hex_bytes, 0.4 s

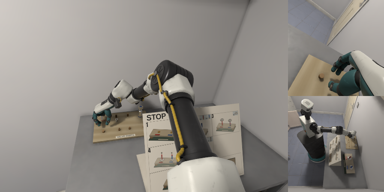R -181 492 569, 0 100 0, -100 0 -10, 23, tips 15 28 124, 24 66 125, 6 66 126, -10 40 66, -21 39 59. Base. Head -55 26. Camera 1405, 3 48 87, 100 -7 0

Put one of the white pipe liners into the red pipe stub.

6BE5ED6E37FA7CAA54C40800800800800800800800800800800800800800800800800800800800800
